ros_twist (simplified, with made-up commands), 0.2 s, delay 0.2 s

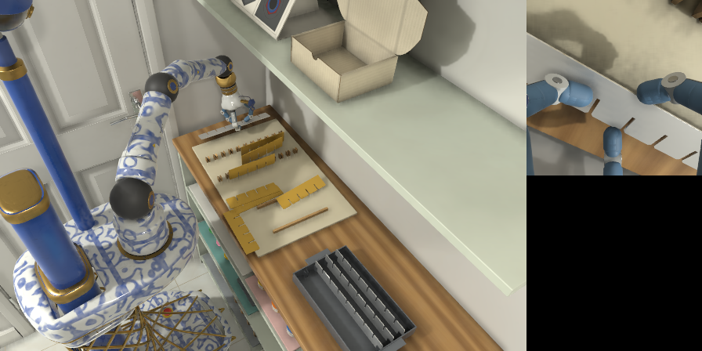R 597 301 36, 11 -18 -98, -98 16 -14, 45, tips 0 -29 132, 27 14 132, -29 15 134. Base. Camera -113 -831 1126, 41 56 -72, 80 -60 -1

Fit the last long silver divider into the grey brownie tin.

twist: {linear: {x: 0.002, y: -0.006, z: 0.108}, angular: {x: 0.00, y: 0.00, z: 0.00}}
gripper: {position: 0.030}
thumb: {thumb_x: 0.000, thumb_y: 0.000, thumb_z: 0.000}
index: {index_x: 0.000, index_y: 0.000, index_z: 0.000}
middle: {middle_x: 0.000, middle_y: 0.000, middle_z: 0.000}
cmd_vel: {linear: {x: 0.000, y: 0.000}, angular: {z: 0.00}}
